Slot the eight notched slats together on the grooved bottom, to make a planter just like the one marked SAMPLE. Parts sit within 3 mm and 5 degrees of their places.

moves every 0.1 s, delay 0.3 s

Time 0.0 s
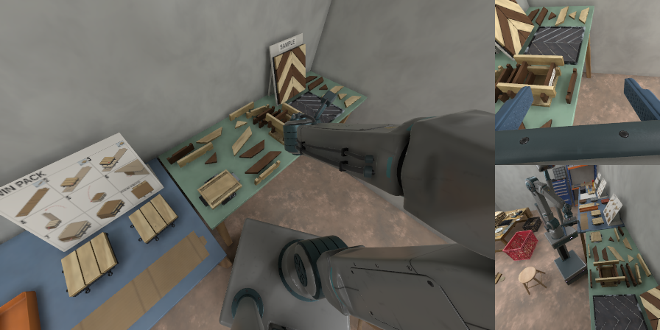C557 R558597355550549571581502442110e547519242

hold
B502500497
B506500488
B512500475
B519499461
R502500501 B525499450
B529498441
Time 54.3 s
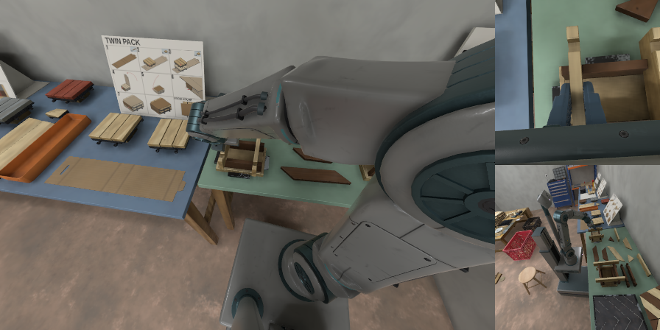C557 R482611346507584554599501487014e536519264

R501505500
R501505500499500500500
R500505500
R500504500
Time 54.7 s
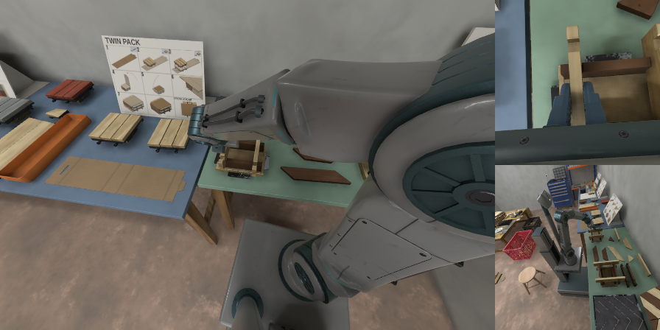C557 R482614346507584554599500487014e536519265

R500504500
R500505500
R500505500
R500505499
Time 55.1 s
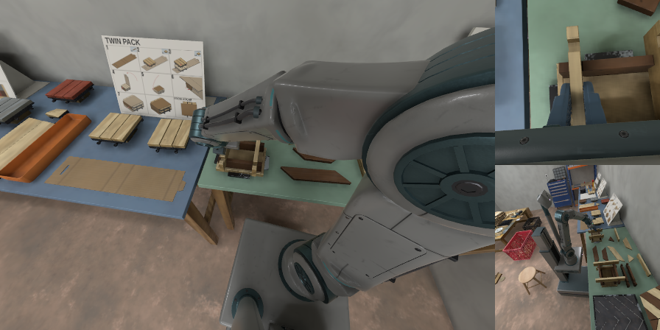C557 R482616346507585553599500487014e535520267

R500504499
hold
hold
R500503500500500500515
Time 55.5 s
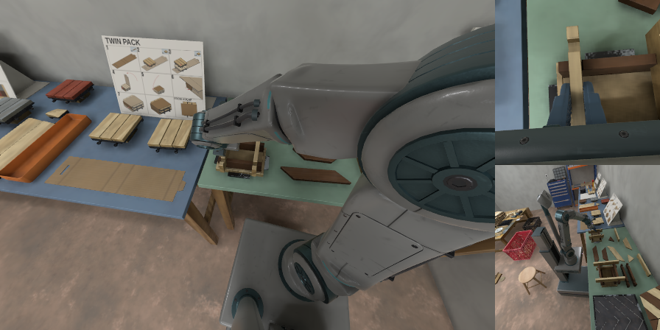C556 R482617347507584553599500487014e535520267

R501502500500500500522
R501501500
R501498500
R500494500
R500489500
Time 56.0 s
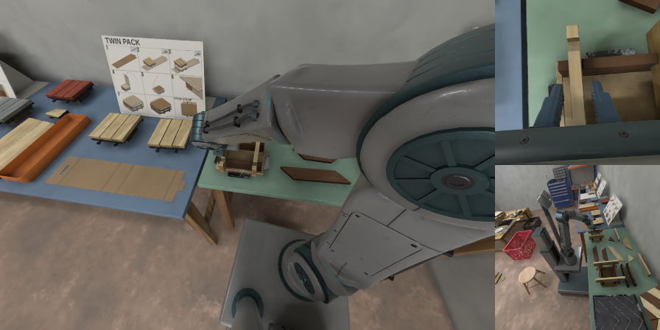C557 R482617346507584553599500487036e535520267

R502478500500501500500
R504468500
R511463501499503500500
R520462503499506499500
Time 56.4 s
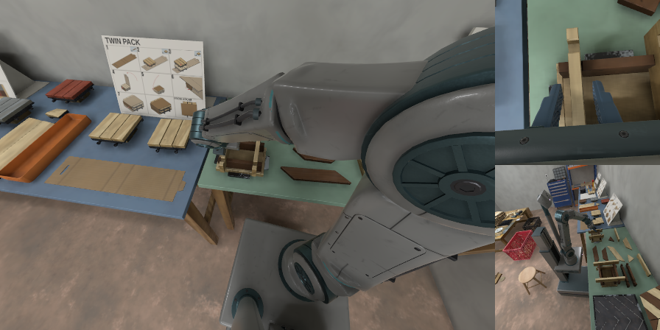C557 R482612346507584553599500486036e536519265

R531469505499509499500
R540478505498511499500
R550488507498514499500
R556495508497516498500
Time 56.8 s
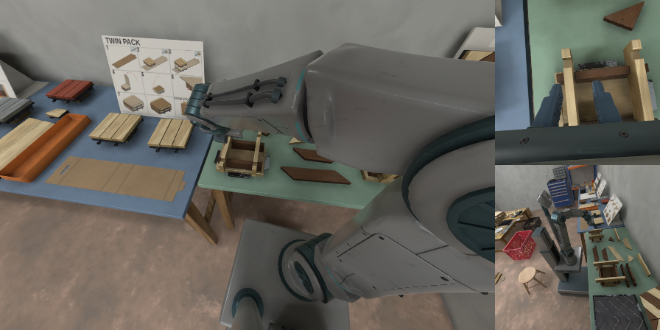C557 R488599347511585552598500480036e541518257

R559499508497516498500
R559500508497516499500
R558500508497517499500
R558501508497517499500
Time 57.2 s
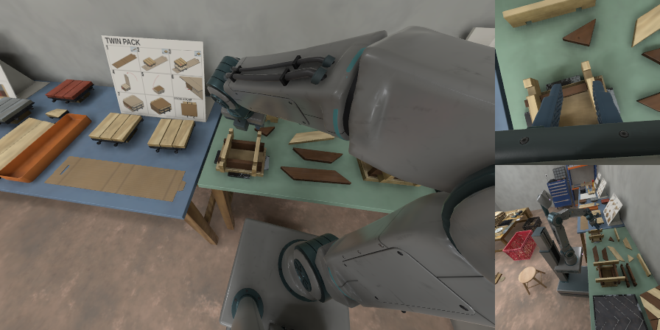C557 R512594351524586544591496458036e543518253

R558501508497517499500
R559500507497517499500
R558500507497516499500
R558500507497516499500
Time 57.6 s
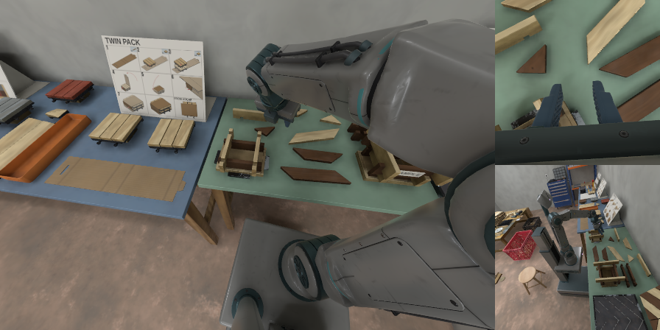C557 R534594354533588535580494440036e544518254

R558500507497517500500
R557500507497517500500
R557500507497517500500
R557500507498516500500
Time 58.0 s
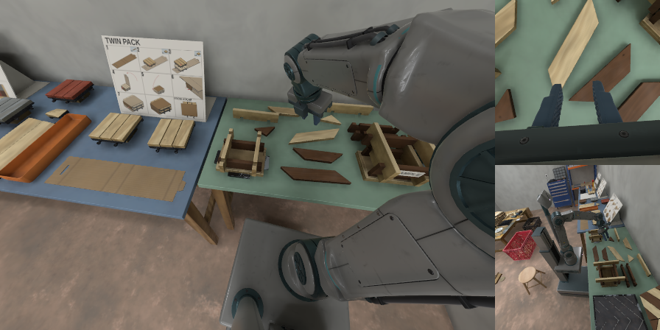C557 R561594358541589520561490421036e545519261

R557500507498516500500
R556500507497516501500
R556501507497517501500e508509537
R557501507497517501500
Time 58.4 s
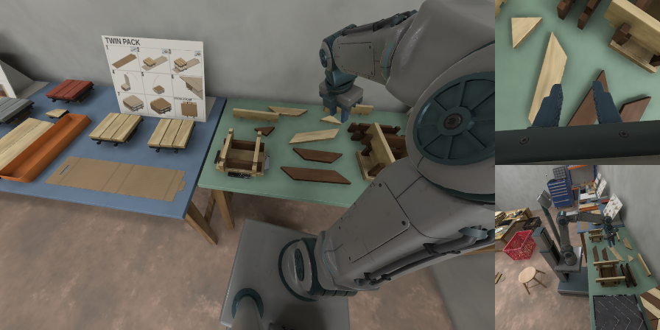C556 R585594361543590506540487409036e547520273

R555501507498516501500
R556503507498516501500
R554508507498516501500
R551515507498515501500
